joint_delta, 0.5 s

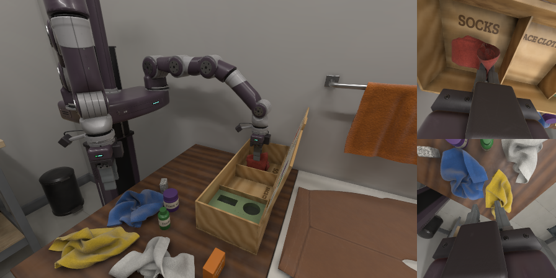R joints 26 45 -10 138 1 7 -73, 333 -318 191, 0 0 -100, 71 -70 0, 36. L joints -1 87 -10 54 -4 49 7, 613 189 98, 0 5 -100, 5 -100 -5, 8. Torso joints 835. Base. Camera 813 -585 532, -46 79 -41, 87 50 -1

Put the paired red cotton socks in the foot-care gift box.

L538513505486519492450498 B500500500
